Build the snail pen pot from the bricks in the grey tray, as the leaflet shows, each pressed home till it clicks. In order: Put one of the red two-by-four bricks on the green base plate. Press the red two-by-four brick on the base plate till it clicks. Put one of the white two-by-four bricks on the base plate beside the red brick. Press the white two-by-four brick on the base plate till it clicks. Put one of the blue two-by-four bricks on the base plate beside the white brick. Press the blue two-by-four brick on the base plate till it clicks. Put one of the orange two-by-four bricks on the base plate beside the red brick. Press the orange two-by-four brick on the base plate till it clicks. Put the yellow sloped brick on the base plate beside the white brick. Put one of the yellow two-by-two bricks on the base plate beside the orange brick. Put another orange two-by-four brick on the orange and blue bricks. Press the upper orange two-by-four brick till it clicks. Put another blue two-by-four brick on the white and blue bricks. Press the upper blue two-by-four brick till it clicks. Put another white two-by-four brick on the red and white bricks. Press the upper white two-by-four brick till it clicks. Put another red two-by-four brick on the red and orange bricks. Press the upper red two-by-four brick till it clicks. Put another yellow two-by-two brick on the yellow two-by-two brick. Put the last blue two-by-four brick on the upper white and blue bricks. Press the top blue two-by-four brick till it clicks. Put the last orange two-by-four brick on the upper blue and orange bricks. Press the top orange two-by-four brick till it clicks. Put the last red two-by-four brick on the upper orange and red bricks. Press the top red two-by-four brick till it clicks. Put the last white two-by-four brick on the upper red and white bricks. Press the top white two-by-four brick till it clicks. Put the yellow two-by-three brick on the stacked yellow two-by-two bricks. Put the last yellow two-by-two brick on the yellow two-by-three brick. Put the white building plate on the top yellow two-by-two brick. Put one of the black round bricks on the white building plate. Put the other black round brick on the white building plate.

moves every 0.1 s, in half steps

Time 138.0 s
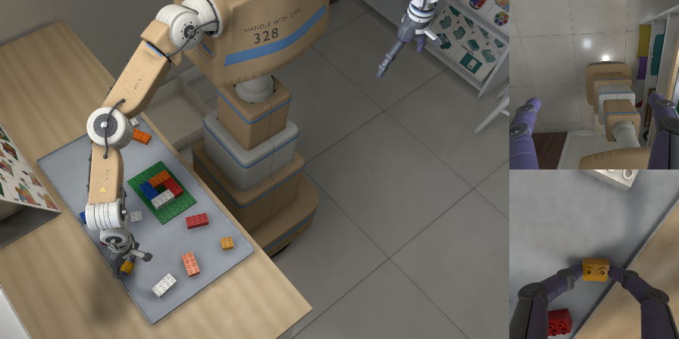C557 R431859397500600500461500408028t500479647i500524647e428760442 L605746493500600500422500437126t500575646i500426647e609677548

R502456508500498500500t500522489i500466484
R513446529500476500500t500530483i500455473
R525448555500448500500
R534460574500420500500t500530484i500455473
R538474576500404498500
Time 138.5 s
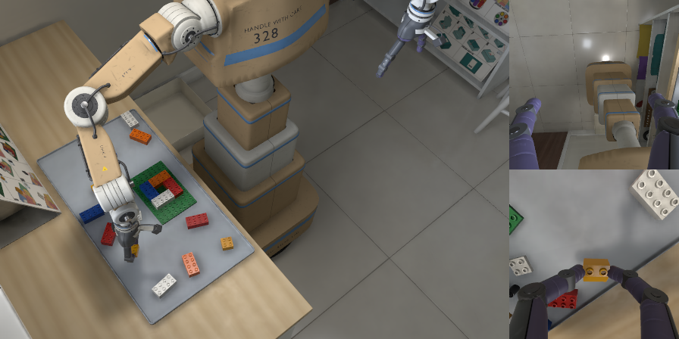C557 R436848408499600499502499400025t500482645i500523646e416748447 L605745494500600500422500437126t500575646i500426647e609677548

R536484572502396498500t500529485i500454473
R535488566502394498500
R533492566502390498500
R531494562500392500500
R531496562500394500500
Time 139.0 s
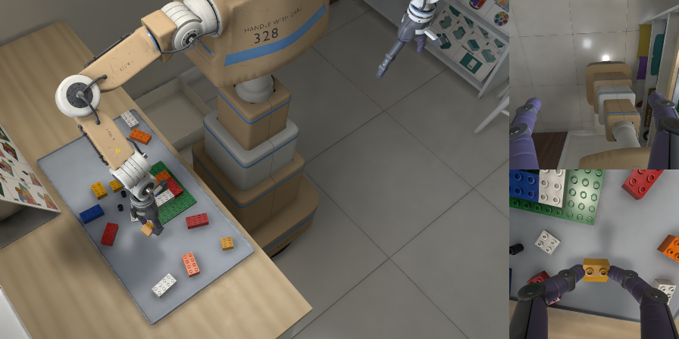C557 R444847422500600499577500436025t500482645i500523646e413738448 L605746493500600500422500437126t500575646i500426647e609677548

R531498562502394500500
R531502562502394500500
R533506566500392498500
R536508572500394498500
R538508576500398500500
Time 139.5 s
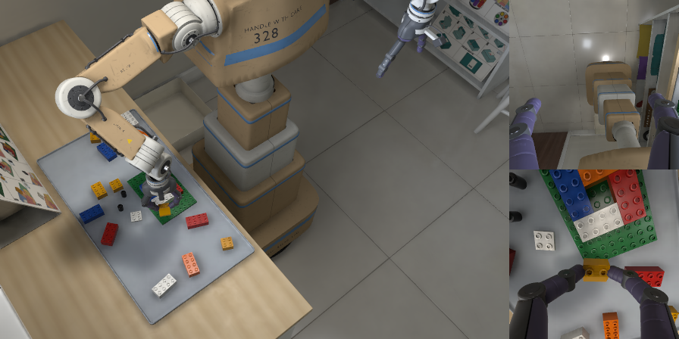C557 R452848439500600500597500526025t500482645i500523646e413740448 L605746493500600500422500437126t500575646i500426647e609677548

R535512566500418500500
R526514549500446500500
R515510529500472500500
hold
hold
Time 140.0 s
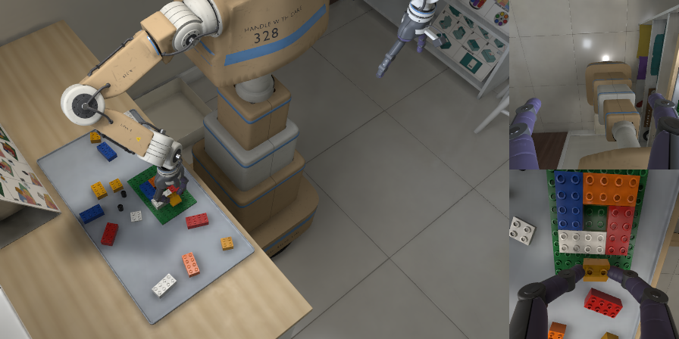C557 R457851449500600500576500565025t500482645i500523646e413747450 L605746493500600500422500437126t500575646i500426647e609677548

hold
hold
R498512500
R496526500
R494526502
R496520506
